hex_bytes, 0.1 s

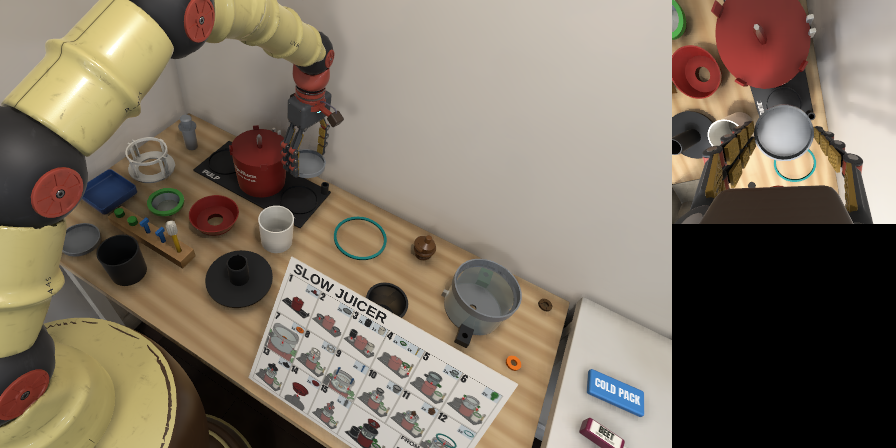R -6 726 788, 0 100 -1, 67 1 74, 92. Base. Camera 904, 7 78 63, 100 -9 0

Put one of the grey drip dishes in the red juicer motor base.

81380D8EC8008008005EB800800800
